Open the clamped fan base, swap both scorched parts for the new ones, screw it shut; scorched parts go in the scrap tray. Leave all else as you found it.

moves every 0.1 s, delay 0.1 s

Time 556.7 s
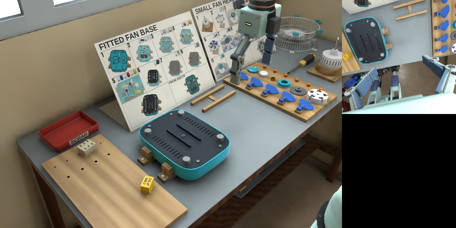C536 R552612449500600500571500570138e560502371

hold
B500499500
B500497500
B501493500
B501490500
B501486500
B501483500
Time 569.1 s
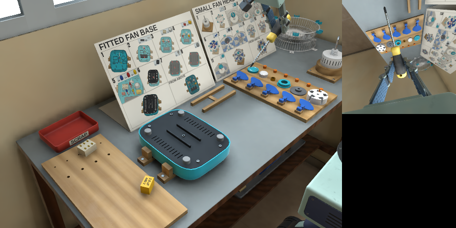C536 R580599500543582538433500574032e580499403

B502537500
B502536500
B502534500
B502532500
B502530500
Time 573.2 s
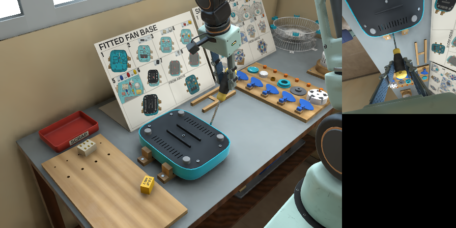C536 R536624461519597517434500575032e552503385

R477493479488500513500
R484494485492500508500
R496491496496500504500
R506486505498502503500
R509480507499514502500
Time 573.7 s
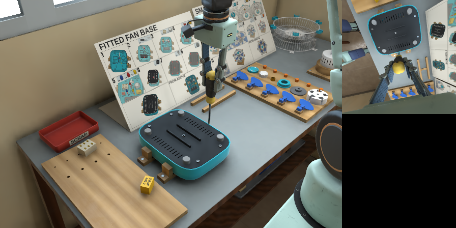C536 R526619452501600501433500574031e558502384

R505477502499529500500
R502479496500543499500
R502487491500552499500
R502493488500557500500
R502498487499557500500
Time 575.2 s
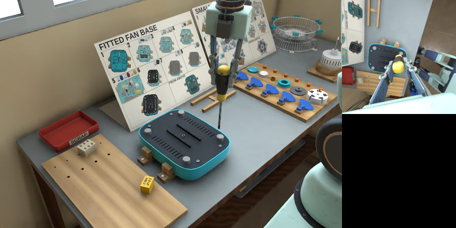C536 R531609436500600500583500444031e556494363

R502500486500558500500
R502500486500559500500
R503499486500558500500
R503500486500559500500
R502500487500555500500
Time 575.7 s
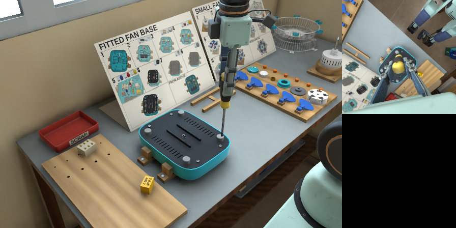C536 R532608429500600500500500400031e558493358

R501501488500551500500
R501502493500538500500
R501504497500525500500
R500504500500513500500
R500504500
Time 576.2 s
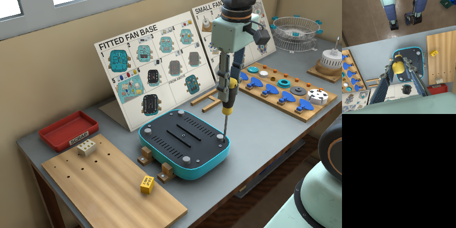C536 R533610424500600500428500430031e560492355

R500503500500501500500
hold
hold
hold
hold
R496501504
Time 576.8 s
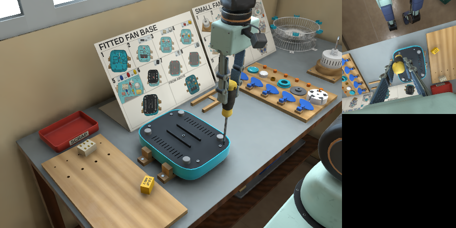C536 R533611424500600500425500433031e560492356

R494502507
R495503505
R498504502500500501500
R500506500
R501507499
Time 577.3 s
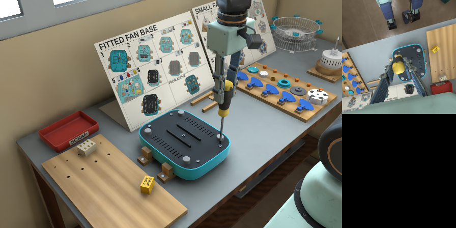C536 R531612426500600500426500433031e557493358

R500505500
hold
hold
R499502499500476500500
R499502499500452500500
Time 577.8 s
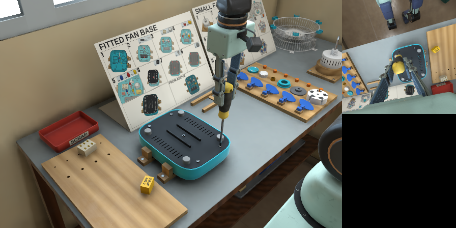C536 R531614426500600500428500430031e557493359

R499502499500442500500
R500502499500441500500
R500502499500441500500
R500502499500441500500
R500502499500441499500
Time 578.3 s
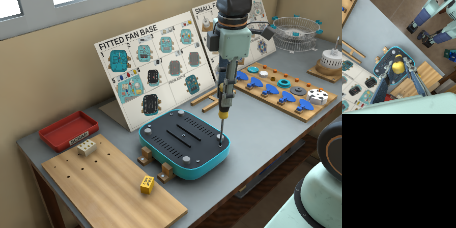C536 R531614425500600500536500407031e558493359

R501502499500442499500
R502502499500441500500
R502502499500441500500
R501502499500441499500
R501502500501441499500
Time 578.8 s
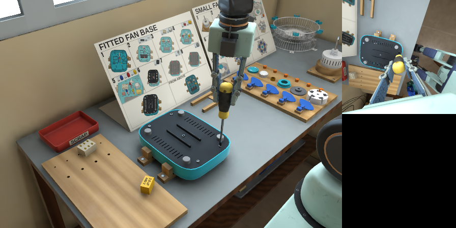C536 R531614425499600500597501477031e559493359

R502502500500441499500
R502502501500441499500
R502502501501442499500
R501502501501442499500
R501502502501440499500
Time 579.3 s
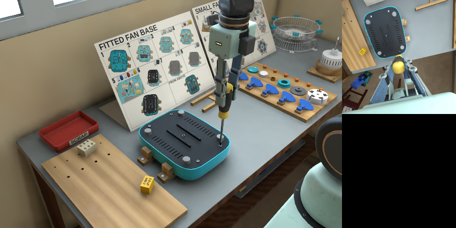C536 R532614425499600500566501575031e560492359

R501502502501441499500
R501502502501442500500
R500501502501440500500
R499501502501442500500
R499500502501446500500
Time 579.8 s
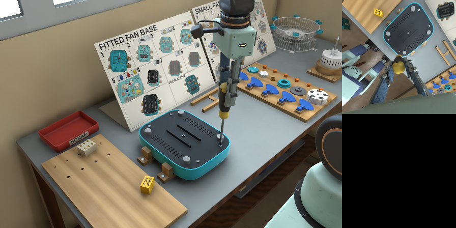C536 R532613425500600499463501593031e561493360

R500497501501465500500
R500494501501491500500
R500494500501522500500
R500497499500546500500
R500500499500556500500
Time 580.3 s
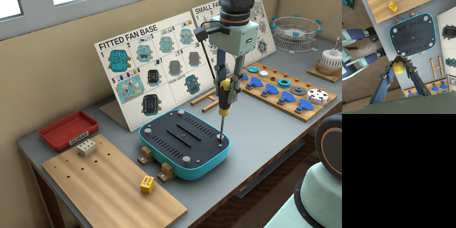C536 R532612426500600500448500585031e561492359

R500500499500558500500
R500500498500559501500
R499500498500558501500
R499500499500558500500
R499500499499557500500
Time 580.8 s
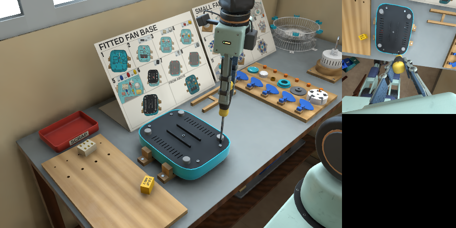C536 R532612425500600500551500586031e561492358

R499500500500557501500
R499500500500558501500
R499499499500557500500
R499500500500558500500
R499500501500558500500
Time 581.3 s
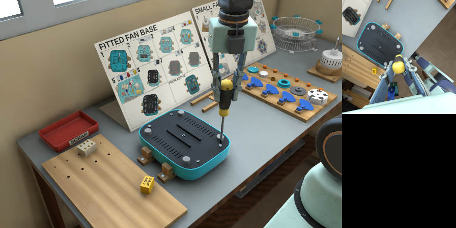C536 R531612425500600500600500496031e560492358

R499500501500558500500
R499500500500559500500
R500500500500559500500
R500499501500558501500
R500499502501558501500
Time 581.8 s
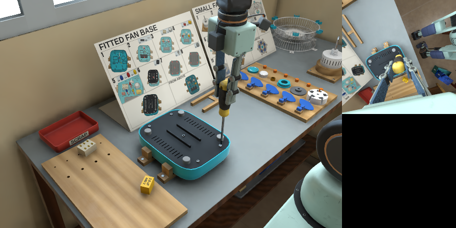C536 R531612425500600500543500410031e559492358

R500500501501558500500
R500500501500559500500
R500501501500557500500
R501502501500554500500
R500504500500534500500
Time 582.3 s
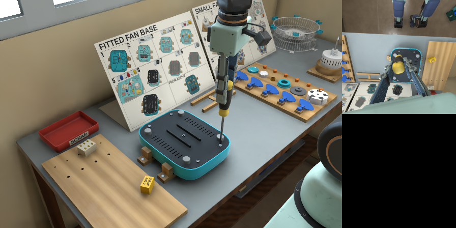C536 R531612426500600500440500420031e558493358

R500506500
R500504500500502500500
hold
hold
R499502500500475500500
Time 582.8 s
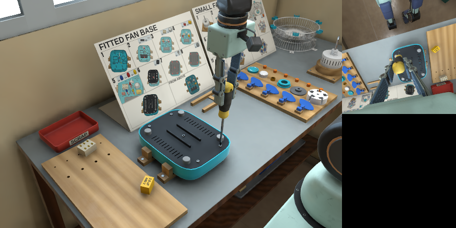C536 R531613426500600500425500434031e557493359

R499502499500451500500
R499502499500442500500
R500502499500441500500
R500502499500440500500
R500501499500440500500
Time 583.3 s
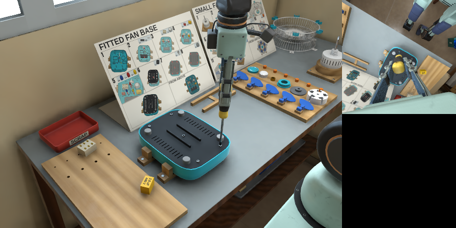C536 R531613425500600500505500400031e558493359

R501502499500441499500
R501502499500440499500
R502501499500441499500
R502501499500441499500
R502501500500441499500
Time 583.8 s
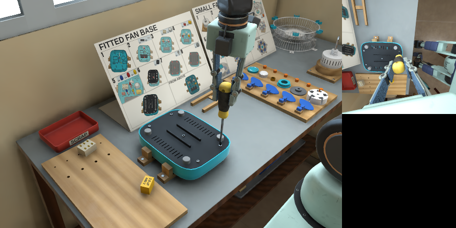C536 R531613425499600500590501457031e559492359

R502501500500440499500
R502501500500442499500
R501501500501442499500
R501501501501442499500
R501501502501442499500
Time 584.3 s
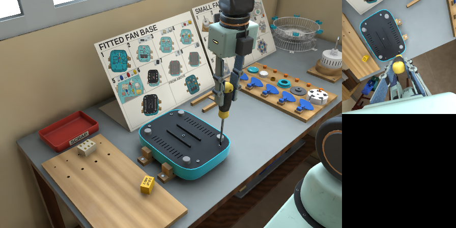C536 R532613425500600500573500568031e561492359

R501501502500441499500
R501501502501441499500
R501501502501441500500
R501501502501440500500
R500501502501442500500
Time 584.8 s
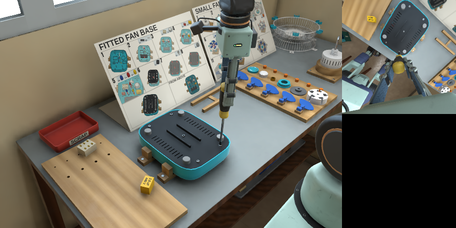C536 R532613425499600499485501599031e561492360

R499500502501445499500
R499497502501465499500
R500494501501492500500
R501494500501522500500
R501497498500545500500
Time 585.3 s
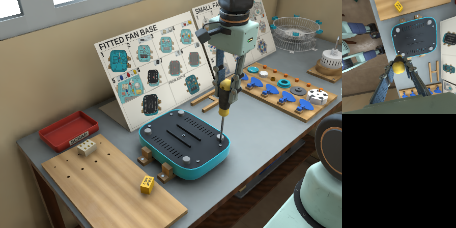C536 R532612426500600500434500575031e561492359

R499500499500556500500
R499500499500559501500
R500500498500557501500
R500499499500558500500
R499500499500557500500
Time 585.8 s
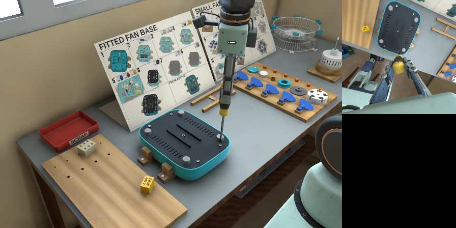C536 R532611425500600500530500595031e561492358

R499500499500559500500
R499500499500559501500
R499499500500557501500
R499500500500557500500
R499500500500559500500
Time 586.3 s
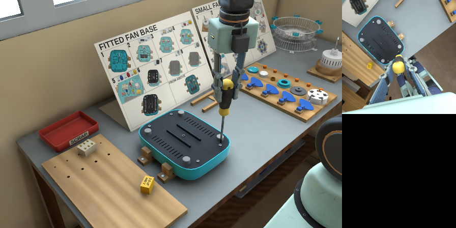C536 R531611425500600500600500507031e561492358

R499500500500559500500
R499500501500558501500
R499500501500557500500
R499500501500558500500
R499500501501559500500
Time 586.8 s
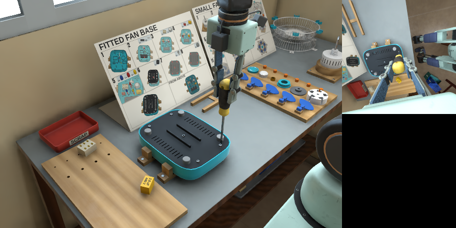C536 R531611425500600500561500421031e560492358

R500500501501558500500
R501499501500559500500
R500500501500559501500
R500501501500558501500
R501502500500554500500
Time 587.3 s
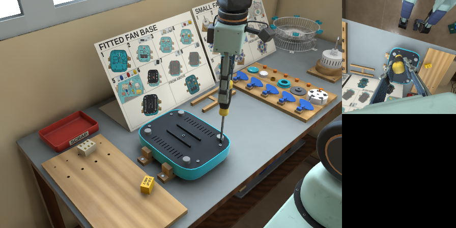C536 R531611426500600500458500409031e559492358

R501504501500533500500
R500506500500513500500
hold
hold
hold
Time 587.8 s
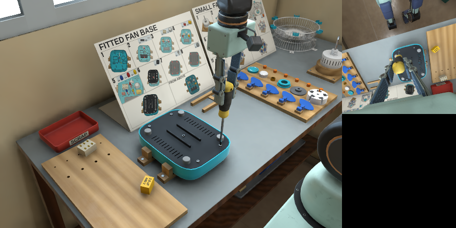C536 R531613426500600500425500433031e558493359

R499501500500476500500
R499501499500451500500
R499501499500441500500
R500501499500441500500
R500501499500441499500
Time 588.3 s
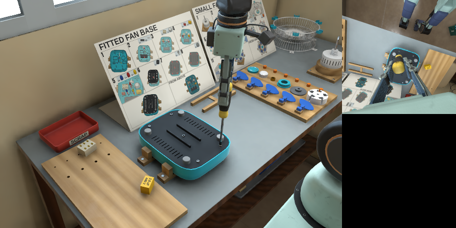C536 R531613425500600500483500401031e558493359

R500501499500442499500
R501501499500441499500
R501501499500441499500
R501501499500440499500
R502501500500441499500
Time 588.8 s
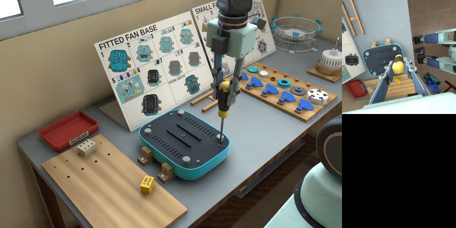C536 R531613425500600500579500438031e560492358

R502501500500440499500
R502501500500440499500
R502501500501441499500
R502501501500441499500
R502501502500441499500
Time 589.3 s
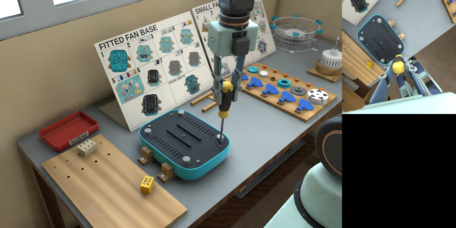C536 R531613424499600500591501541031e561492358

R501501502501441499500
R501501501501441499500
R501501502501440499500
R501501502501441500500
R500501502501442500500
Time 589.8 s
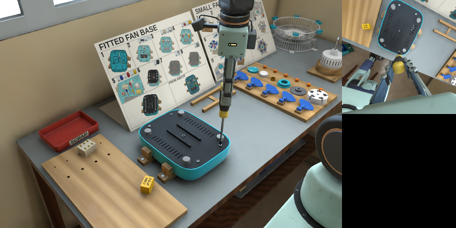C536 R532613425500600499505501600031e561492359

R499501502501442500500
R499500502501446500500
R499497501501465500500
R500494500501492500500
R500494500501522500500
